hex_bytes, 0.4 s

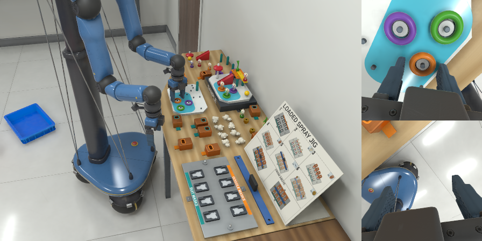R -105 991 1069, 0 100 0, -23 0 -97, 94. L -4 1055 1445, 0 100 0, -82 0 -57, 53. Base. Camera 1894, 1 64 76, 100 -1 0

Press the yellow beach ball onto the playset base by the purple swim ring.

80080080080080080000065F5245FC80280D62270A800800800
